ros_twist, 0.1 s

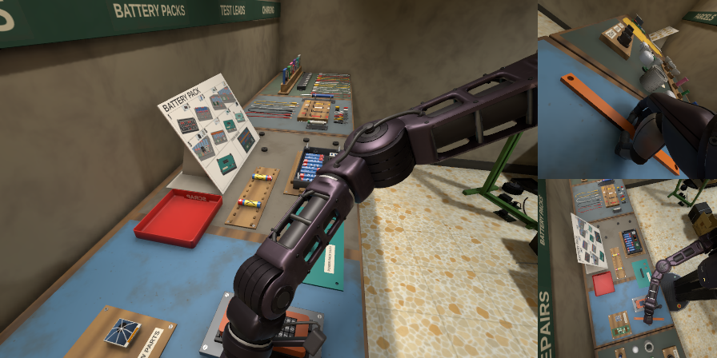R 398 264 796, 0 3 -100, 3 100 3, 6, tips 14 26 89, 15 53 90, 5 37 61, -8 34 54, -18 33 49. Base. Camera 302 339 1266, 40 -74 -54, -88 -47 -1

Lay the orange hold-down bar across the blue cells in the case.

twist: {linear: {x: 0.001, y: -0.017, z: 0.153}, angular: {x: 0.00, y: 0.01, z: -0.17}}
gripper: {position: 0.000}
thumb: {thumb_x: -0.003, thumb_y: 0.010, thumb_z: -0.002}
index: {index_x: -0.002, index_y: -0.010, index_z: -0.002}
middle: {middle_x: 0.000, middle_y: 0.000, middle_z: -0.019}
ring: {ring_x: 0.000, ring_y: 0.000, ring_z: -0.012}
little: {little_x: 0.000, little_y: 0.000, little_z: 0.000}
cmd_vel: {linear: {x: 0.000, y: 0.000}, angular: {z: 0.00}}
